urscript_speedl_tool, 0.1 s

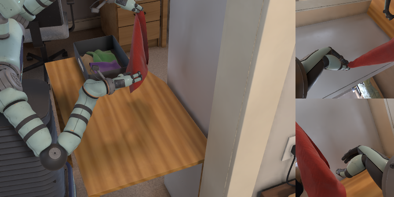R -58 867 1231, 38 24 89, 92 -20 -34, 30, tips 13 18 104, 18 61 105, 4 60 105. L -36 636 1331, 50 58 64, -79 -1 62, 0, tips 10 -37 105, 18 -38 104, 6 -42 107. Base. Camera 1877, 0 63 78, 100 0 0

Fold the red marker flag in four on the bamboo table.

speedl(in_tool([0.040, 0.094, 0.060, 0.47, 0.03, 0.06]), a=5) # right
rq_move(162) # right
set_thumb([-0.001, 0.013, 0.000]) # right
set_index([0.000, 0.000, 0.000]) # right
set_middle([0.000, 0.000, 0.000]) # right
speedl(in_tool([0.001, 0.002, -0.003, 0.00, 0.00, 0.00]), a=5) # left
rq_move(255) # left
set_thumb([0.000, 0.000, 0.000]) # left
set_index([0.000, 0.000, 0.000]) # left
set_middle([0.000, 0.000, 0.000]) # left
set_base([0.000, 0.000, 0.00])
